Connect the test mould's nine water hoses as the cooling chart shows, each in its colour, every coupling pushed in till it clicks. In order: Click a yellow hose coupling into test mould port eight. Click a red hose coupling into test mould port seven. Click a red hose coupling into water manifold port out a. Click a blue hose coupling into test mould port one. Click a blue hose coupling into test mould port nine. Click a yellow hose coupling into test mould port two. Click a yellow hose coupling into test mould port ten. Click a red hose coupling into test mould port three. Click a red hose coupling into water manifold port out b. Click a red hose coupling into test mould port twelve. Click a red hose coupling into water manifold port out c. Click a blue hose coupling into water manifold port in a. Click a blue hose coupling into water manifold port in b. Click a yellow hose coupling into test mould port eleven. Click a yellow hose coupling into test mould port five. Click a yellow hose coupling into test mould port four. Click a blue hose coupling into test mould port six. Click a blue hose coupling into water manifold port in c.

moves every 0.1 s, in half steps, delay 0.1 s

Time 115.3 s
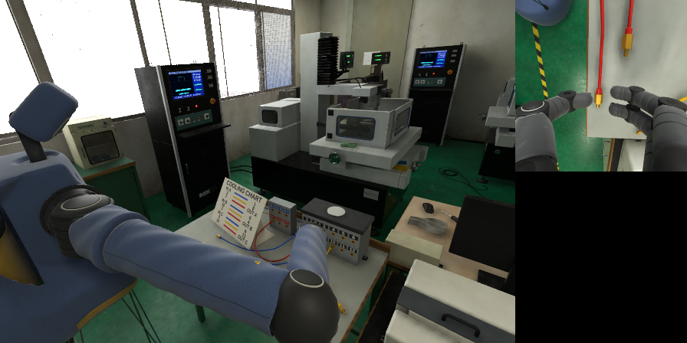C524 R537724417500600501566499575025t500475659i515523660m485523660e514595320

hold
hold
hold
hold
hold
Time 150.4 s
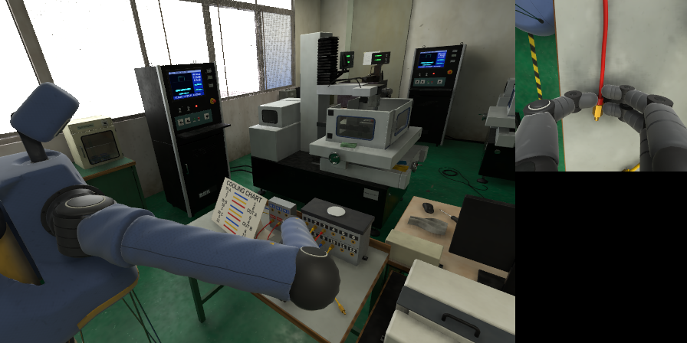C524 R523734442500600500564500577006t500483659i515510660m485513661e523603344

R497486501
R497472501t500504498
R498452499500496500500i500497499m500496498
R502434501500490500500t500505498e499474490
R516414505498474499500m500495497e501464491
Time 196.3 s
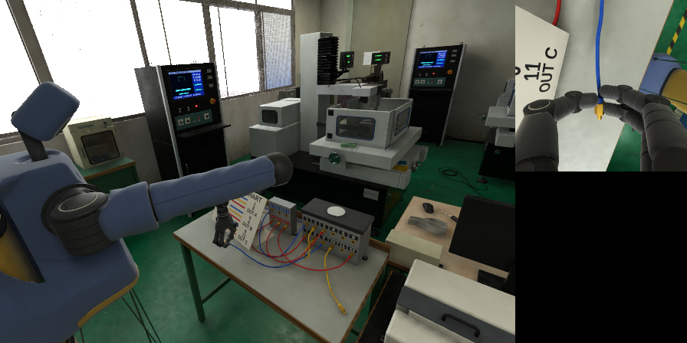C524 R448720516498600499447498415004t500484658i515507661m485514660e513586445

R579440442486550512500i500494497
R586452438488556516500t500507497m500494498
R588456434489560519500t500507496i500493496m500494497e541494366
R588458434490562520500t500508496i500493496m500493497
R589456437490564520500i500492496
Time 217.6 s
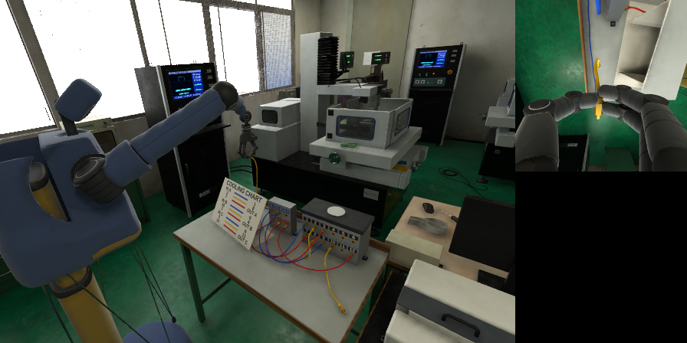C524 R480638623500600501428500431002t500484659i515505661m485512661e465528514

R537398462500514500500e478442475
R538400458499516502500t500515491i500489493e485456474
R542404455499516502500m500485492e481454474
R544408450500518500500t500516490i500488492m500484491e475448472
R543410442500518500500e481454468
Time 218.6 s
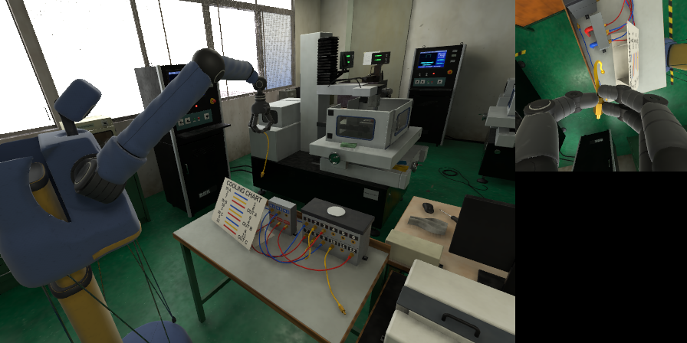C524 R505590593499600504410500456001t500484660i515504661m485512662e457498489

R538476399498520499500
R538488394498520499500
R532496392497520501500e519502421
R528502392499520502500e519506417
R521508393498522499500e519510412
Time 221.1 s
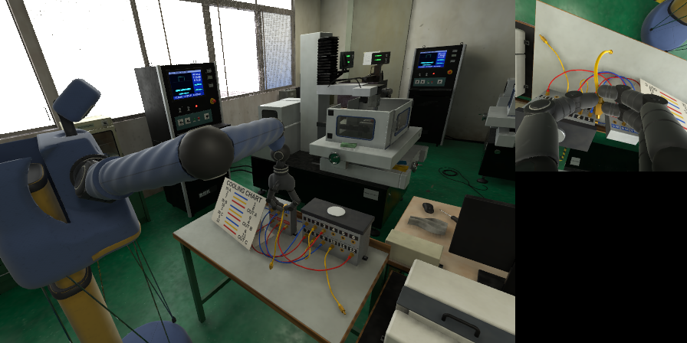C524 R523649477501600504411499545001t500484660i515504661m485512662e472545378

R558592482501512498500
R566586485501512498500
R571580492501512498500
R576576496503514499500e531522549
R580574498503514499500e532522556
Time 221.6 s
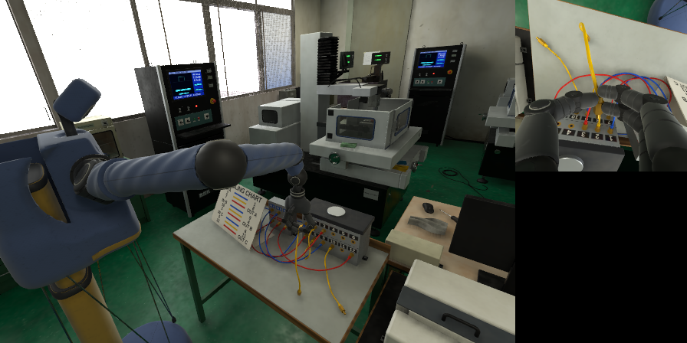C524 R537672472501600504416499554001t500484660i515504660m485512662e478553385

R582572497503512499500e534526561
R581570499503510499500
R583570500503510499500
R583572500503508499500
R580574507
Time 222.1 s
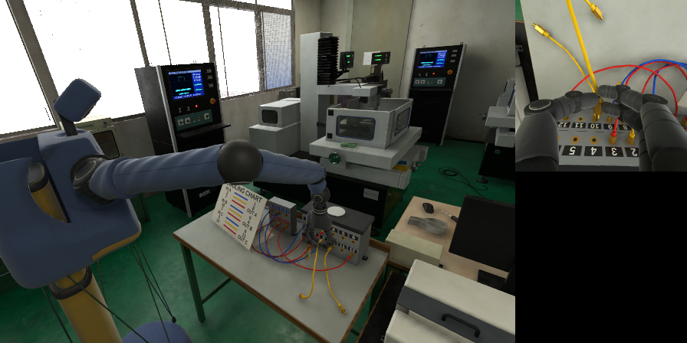C524 R561694472499600505423496564001t500484660i515503660m485512662e487560401

R574576515502502496500e533554589
R565574526502502496500
R551568538
R537556540
R524536535e513562556
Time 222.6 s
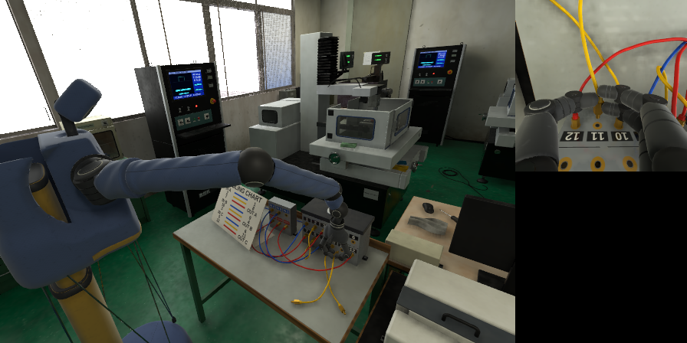C524 R580715476499600506425495566001t500484660i515503660m485512662e495573423

R514516524e508546532
R504504511t500516490i500490494m500485492e504532515
Rt500512493i500493496m500488494e503516512
Rt500510495i500495497m500490496
Rt500510494
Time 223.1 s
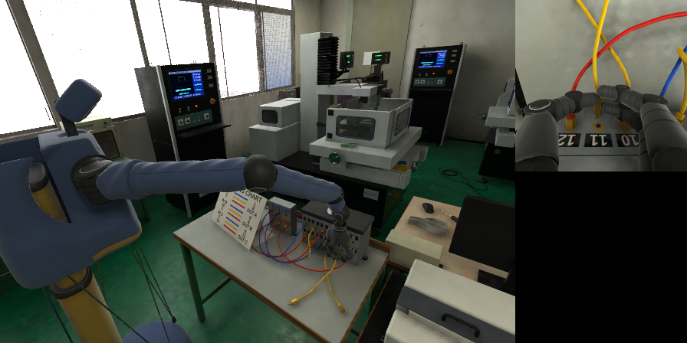C524 R584721481500600506425496566001t500484660i515504660m485512662e496580429

R497496501
hold
hold
hold
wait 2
R496494500
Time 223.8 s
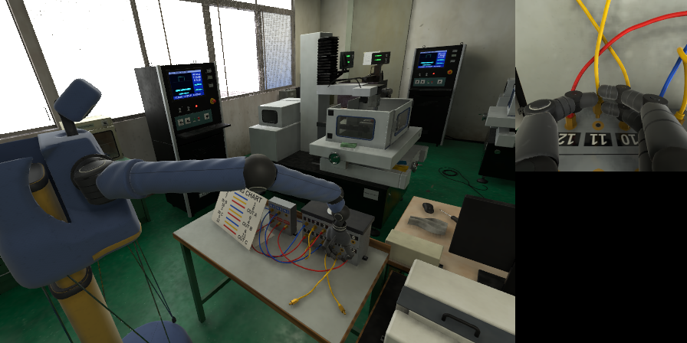C524 R584721481500600506425496566001t500484661i515504661m485511662e496580429

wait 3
R499494502
R500490504499498502500
R500488509497498503500e507520534
R500490509497498503500e505530533
R501494507e504530535
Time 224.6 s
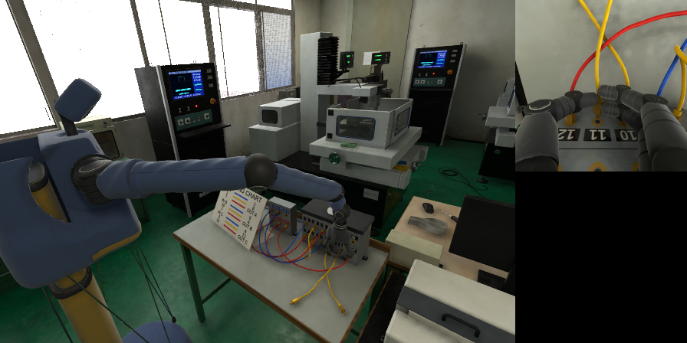C524 R585720482499600505424496565001t500484661i515504661m485511662e496580431

R504496506497500501500e503526532
R503496508e504528530
R499498506e504532521
R504490506e504524521
R502494505e499526526
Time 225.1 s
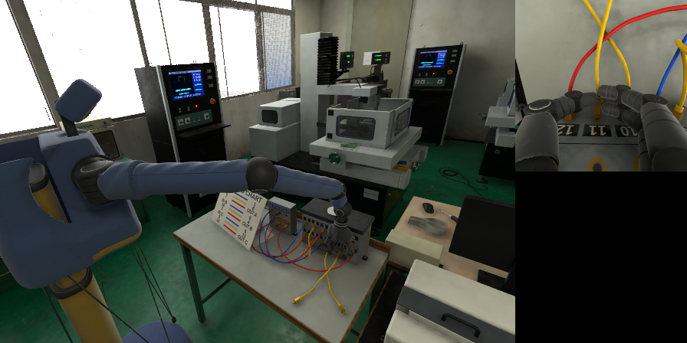C524 R586719484498600504424496565001t500484661i515504661m485511662e497584435

R503498508e502530529
R504496511e504530530
R506494511t500512493i500493496m500489494e502526529
R506498511503500497500t500513492i500491495m500488493e500526515
R506498511507500494500t500515491i500490494m500486492e500526496
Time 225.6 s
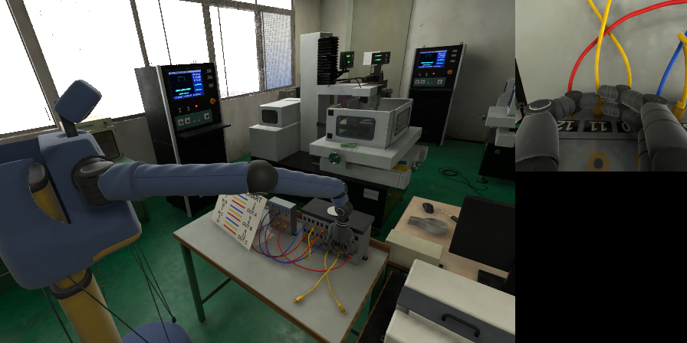C524 R588720486498600504424496565001t500484661i515504661m485511662e497588437

R508494512t500517489i500489492m500485491e499524506
R509496515t500518488i500488492m500484490
R511494520m500483490
R510494517
R513494521
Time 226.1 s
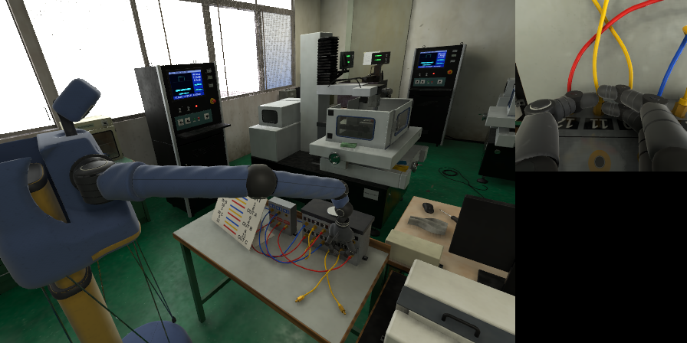C524 R589720487500600506425496565001t500485661i515504660m485512663e497591435

R516494522
R497496501
R496496500
hold
hold
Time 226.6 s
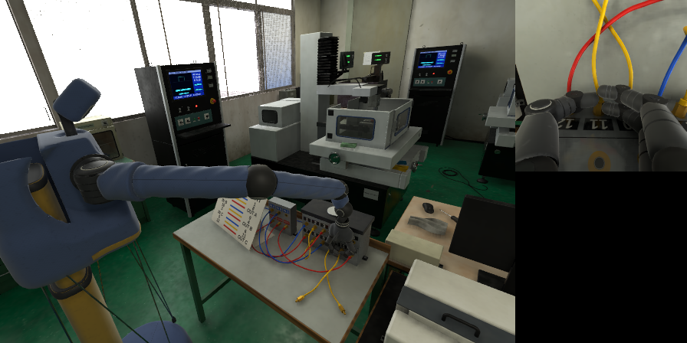C524 R589720487500600506424496565001t500485661i515504660m485512662e497591435

hold
hold
R494494504
R491494500
hold
hold
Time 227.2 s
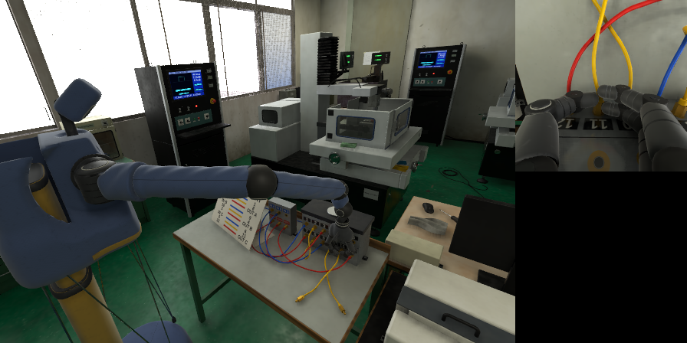C524 R589720487500600507424496565001t500485661i515504660m485512662e497590433

hold
R496494500
hold
hold
hold
Rt500516489i500489493m500485491
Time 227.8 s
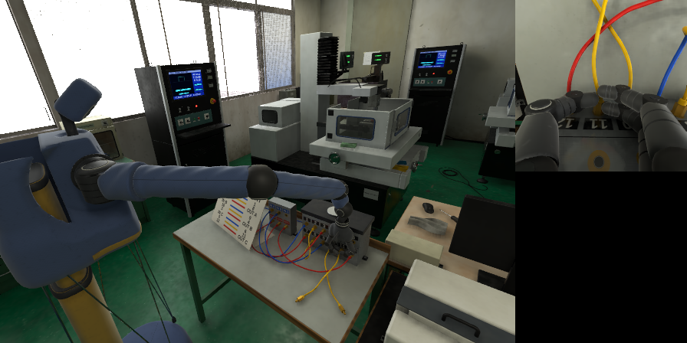C524 R589720487500600507424496565001t500485661i515504660m485512663e497590433

Rt500508493i500499497m500493494
Rt500497498i500513499m500505497
Rt500491498i500517500m500511498
Rt500490499i500518500m500512498
Rt500493500i500511501m500509500
Ri500504500m500503500
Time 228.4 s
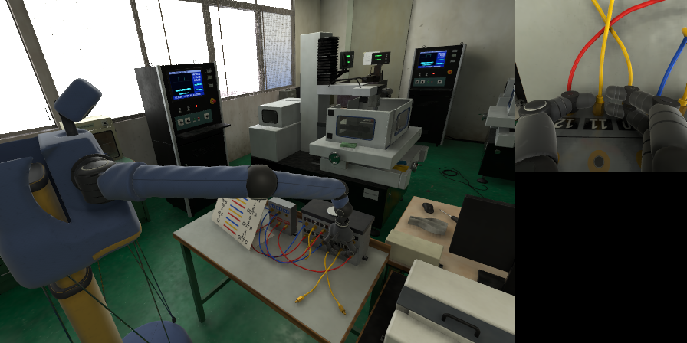C524 R588720486500600507424496565019t500478659i515519660m485520660e497590433

hold
R493498495
R484498486
R476494476
R467486466t500501500
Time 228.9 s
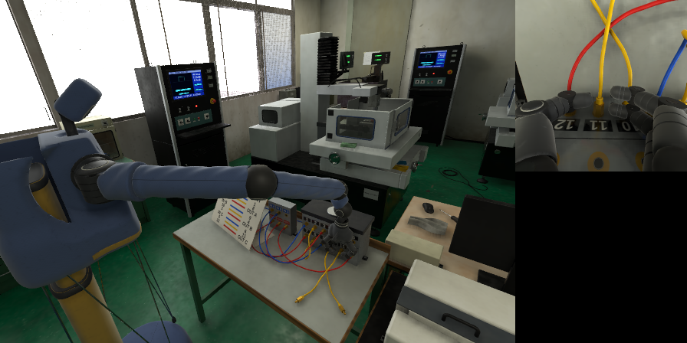C524 R587720485500600507424496565025t500475659i515523660m485523660e496590431

R461472459500498500500
R455452454500494500500
R451444452500480500500
R452458455500458500500e484486443
R459478460499442502500e489498465
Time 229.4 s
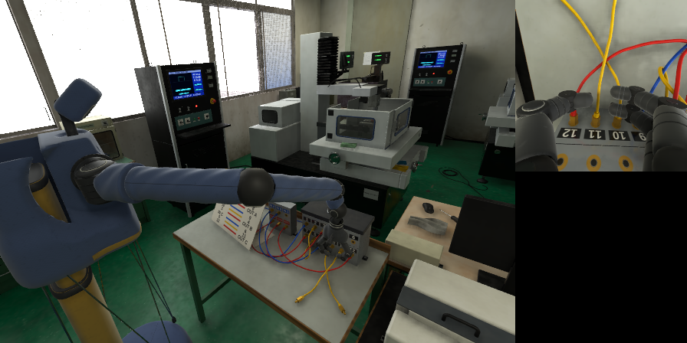C524 R578712475501600507420497560025t500476659i515523660m485523660e493583411

R464492467497434501500
R466496472497434501500
R467500475497434501500e496514485
R469500476497434501500e497514488
R470504474498434499500e496504489
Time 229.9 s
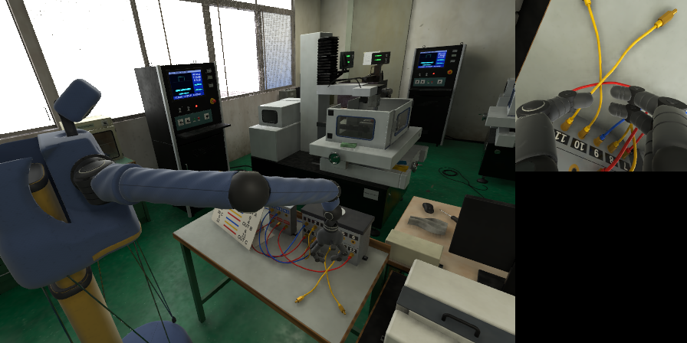C524 R569710466498600505400498507025t500476659i515523660m485523660e489582400

R470502478498434499500
R470502478498434499500e496508489
R472502479500434500500e495514487
R473504477500434500500
R474502480501434498500
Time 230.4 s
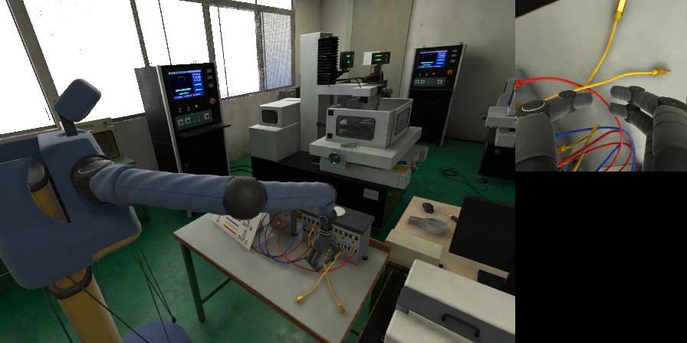C524 R562712459497600502414498449025t500476659i515523660m485523660e487582394

R472502479499434497500
R471504476499434497500e491512481
R472504479501434498500e490512478
R470504478500434500500e491510481
R471502476500434500500e490504478
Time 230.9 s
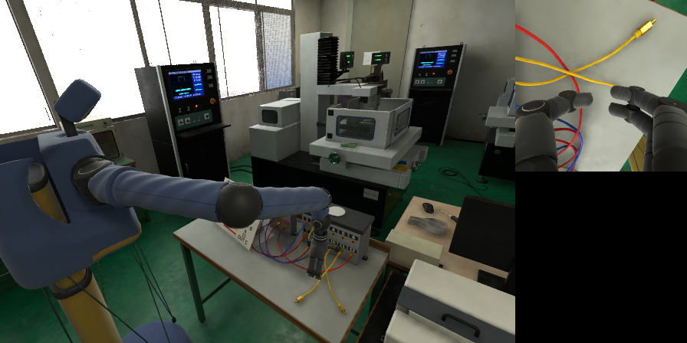C524 R555714454498600500459499409024t500476659i515523660m485523660e483583386

R469504476501434498500e486504472
R468506473501434498500e483516469
R464506473501434498500
R463510470501434498500
R462512468503440499500
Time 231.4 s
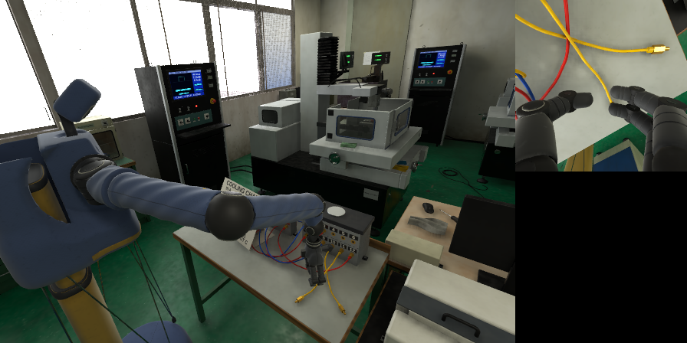C524 R548716447500600499519499402024t500476659i515523660m485523660e479585376

R457524464502452501500
R458530466500468500500
R472530479500486500500
R485522489
R495510498
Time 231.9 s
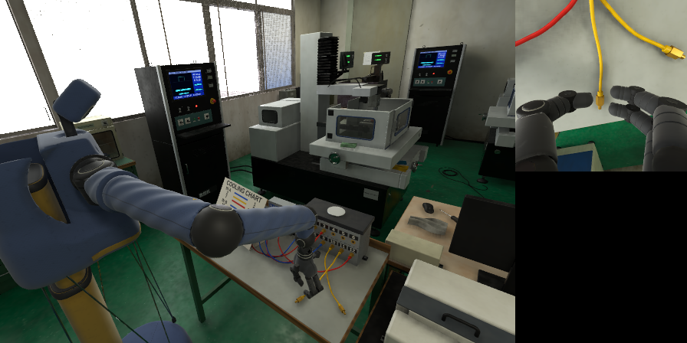C524 R539723439500600500554500416024t500476659i515523660m485523660e473587367

hold
hold
hold
hold
R497496501
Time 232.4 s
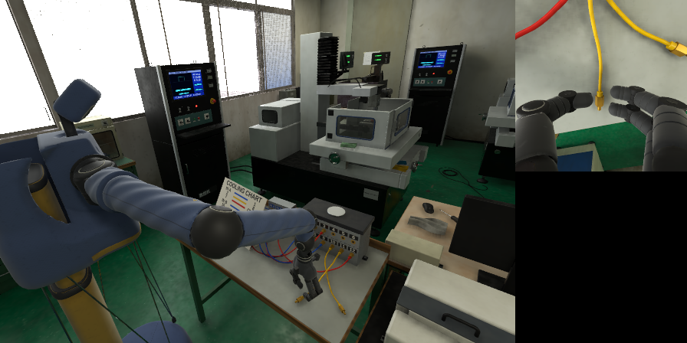C524 R538725438500600500554500416024t500476659i515523660m485523660e473588367

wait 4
R497496501
hold
hold
hold
R494508499500498500500
R490520498
R490532498500498500500
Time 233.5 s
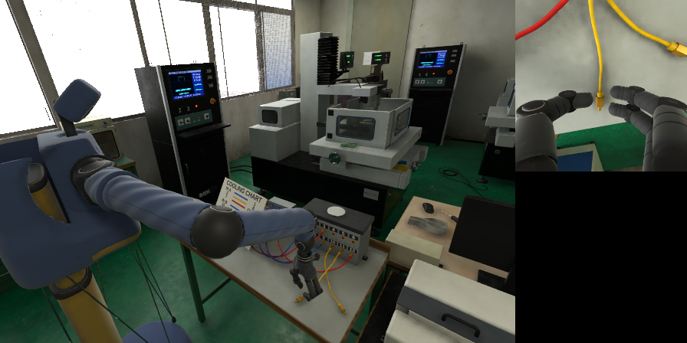C524 R538726438500600500554500416024t500476659i515523660m485523660e473588368

R492534499500498500500
R494528499
R496516500501498498500
R496506500
hold
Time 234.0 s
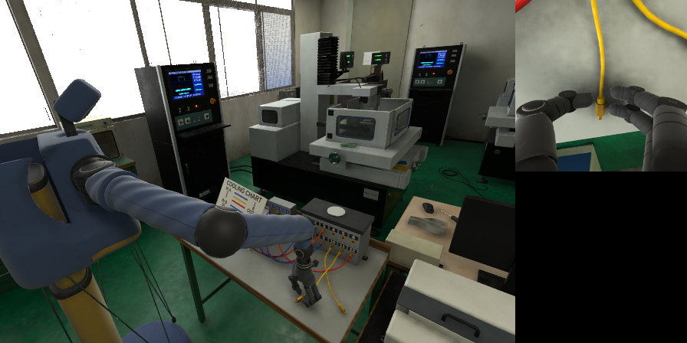C524 R537734438500600500555500417024t500476659i515523660m485523660e474590370

hold
hold
Rt500504500i500496500m500496500
Rt500505500i500495500m500495500
Ri500495500m500495500
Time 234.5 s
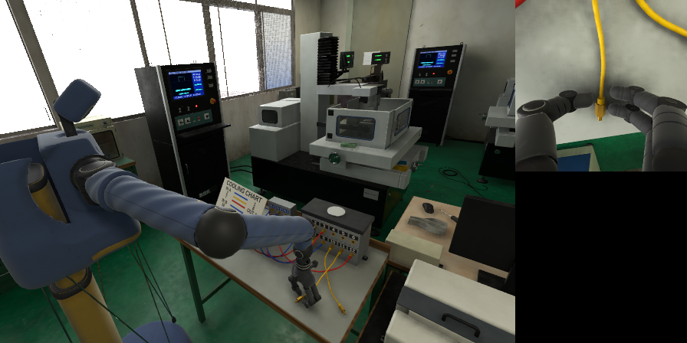C524 R537734438500600500556500417023t500477659i515522660m485523660e474590369

Rt500503500i500495500m500495500
Rt500503500i500495500m500495500
Rt500503500i500495500m500495500
Rt500504500i500495500m500495500
Rt500499500i500495500m500500499
